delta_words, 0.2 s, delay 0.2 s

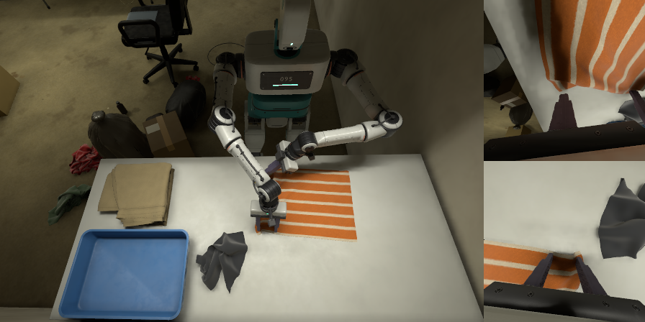R 49 1032 248, -1 97 -25, -100 2 9, 58. L 55 1001 484, -56 82 -9, 14 -1 -99, 0. Base. Camera 1869, -5 88 48, 100 5 0

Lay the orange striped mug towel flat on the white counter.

R down 2 tipaway 0 open 1 L left 8 down 25 away 4 tipleft 1 B500500500
